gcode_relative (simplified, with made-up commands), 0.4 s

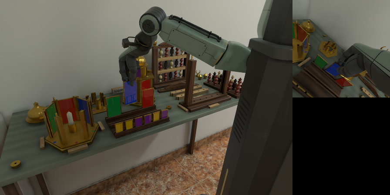R 214 441 168, 0 0 -100, 71 70 0, 0, tips 19 47 148, 30 65 149, 8 65 149, -13 51 68. Base. Camera -457 284 423, 89 12 -43, 13 -99 -1

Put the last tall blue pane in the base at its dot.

G91 G1 X-59.9 Y26.1 Z56.5 A0.3 B-0.6 C27.1 S0.0
